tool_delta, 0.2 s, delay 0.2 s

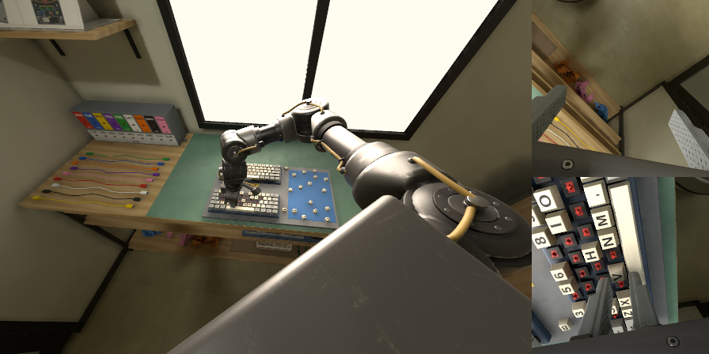R -131 622 387, -15 99 2, -9 1 -100, 19. L -585 262 2, 0 100 0, -84 0 -54, 110. Head -33 50. Camera 1457, 0 77 64, 100 0 0

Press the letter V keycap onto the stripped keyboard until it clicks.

R499499497499500501499 L500500500
